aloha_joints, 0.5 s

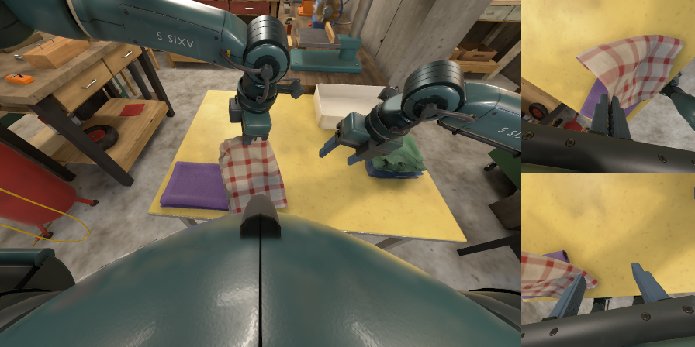R joints 74 64 -71 131 -100 80 73, 393 -192 993, 25 23 -94, -10 -96 -26, 69. L joints 114 13 -107 104 -83 85 8, 422 33 1025, 21 20 -96, -96 -16 -25, 4. Torso joints 407. Base. Head 0 54. Camera 102 0 1324, 58 0 -81, 0 -100 0
[1.983, 0.228, -1.867, 1.819, -1.451, 1.480, 0.139, 0.03, 1.294, 1.125, -1.235, 2.282, -1.741, 1.390, 1.272, 0.63, 0.407, 0.000, 0.000, 0.000, -0.001, 0.948]

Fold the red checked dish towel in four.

[2.067, 0.237, -1.730, 1.914, -1.340, 1.558, -0.101, 0.05, 1.295, 1.124, -1.235, 2.282, -1.741, 1.391, 1.273, 0.63, 0.406, 0.000, 0.000, 0.000, -0.001, 0.947]
